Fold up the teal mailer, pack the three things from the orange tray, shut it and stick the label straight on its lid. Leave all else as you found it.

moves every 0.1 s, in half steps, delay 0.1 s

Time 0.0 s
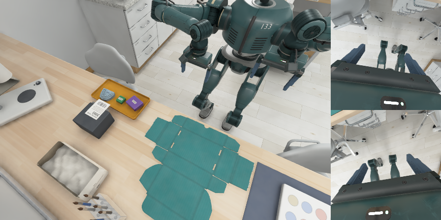C557 R526637387499600500417499556110e488592450 L591618356500600500417500556110e665576350

hold
R500496500 L500496500
R500486500e500486500 L500486500e500486500
R500472500e500470500 L500472500e500470500
R500460500e500460500 L500460500e500460500
R500450500e500456500 L500450500e500456502
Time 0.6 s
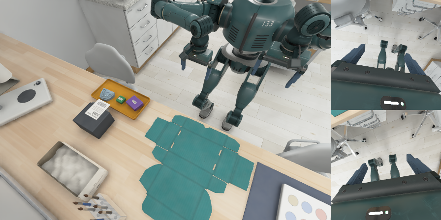C557 R526633387499600500417499556110e488589450 L591613356500600500417500556110e665573350

R500450500e502456500 L500450500e498456502
R500458500e500460500 L500456500e500460500
R500462500e500460500 L500462500e500460500
R500462500e500460500 L500462500e500460500
R500460500e500460500 L500462500e500462500
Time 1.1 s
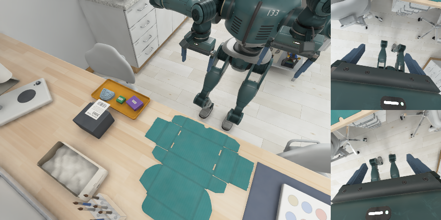C557 R526620387499600500417499556110e489577450 L591601356500600500417500556110e665561350

R500462500e500462500 L500462500e500462500
R500462500e500462500 L500462500e500462500
R500462500e500462500 L500462500e500462500
R500462500e500462500 L500462500e500462500
R500464500e500464500 L500464500e500462498
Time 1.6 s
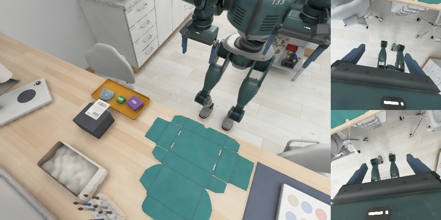C557 R526609387499600500417499556110e489566450 L591590356500600500417500556110e665551350

R500472500e498466500 L500472500e502464498
R500486500e498478502 L500486500e502476498
hold
hold
hold
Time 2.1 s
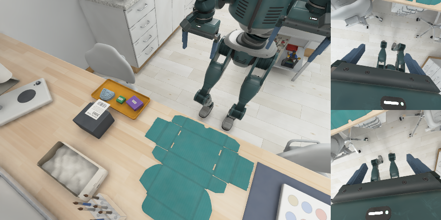C557 R526605387499600500417499556110e488559450 L591585356500600500417500556110e665543350

hold
L500498500
B504500501
B514498503
B528496506
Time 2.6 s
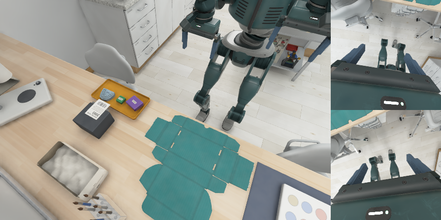C557 R526604386499600500417499556110e488559449 L591585355500600500417500556110e665544350

B541495509
B551495511
B557494512
B560493513
B559493513
